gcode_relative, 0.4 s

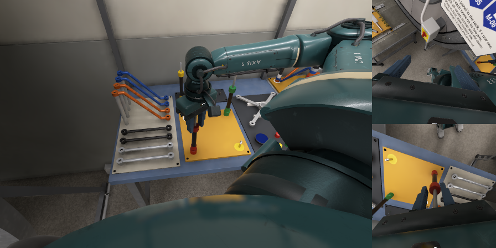R 337 -317 154, -1 0 -100, 6 100 0, 32. L 108 322 525, 54 -2 -84, 9 -99 8, 110. Base. Head -42 48. Camera 88 -53 564, 50 -45 -74, -67 -74 0

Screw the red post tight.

T1 G91 G1 X-0.5 Y-0.4 Z0.0 A0.2 B0.0 C-4.2 S0.0
